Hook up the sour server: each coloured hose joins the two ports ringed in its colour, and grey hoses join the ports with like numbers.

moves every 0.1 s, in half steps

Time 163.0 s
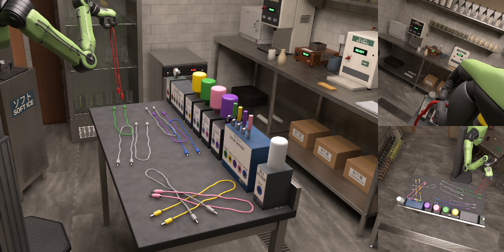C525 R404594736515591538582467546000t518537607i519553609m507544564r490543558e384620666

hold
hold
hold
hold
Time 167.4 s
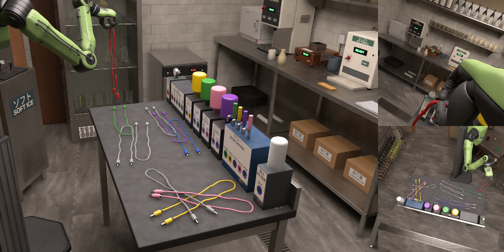C525 R404594736515591538582467546000t518537607i519553609m507544564r490543558e384620666

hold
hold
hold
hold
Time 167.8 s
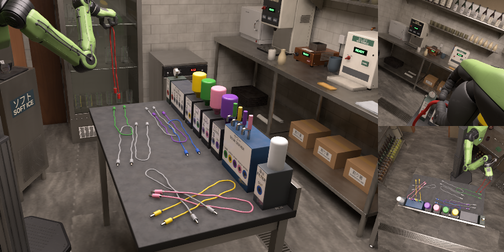C525 R404594736515591538582467546000t518537607i519553609m507544564r490543558e384620666

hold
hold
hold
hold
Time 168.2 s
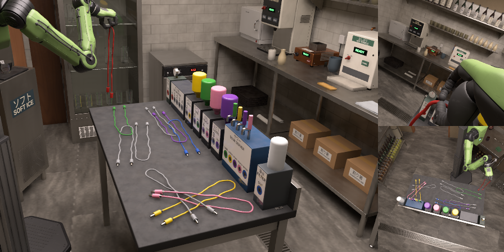C525 R404594736515591538582467546000t518537607i519553609m507544564r490543558e384620666

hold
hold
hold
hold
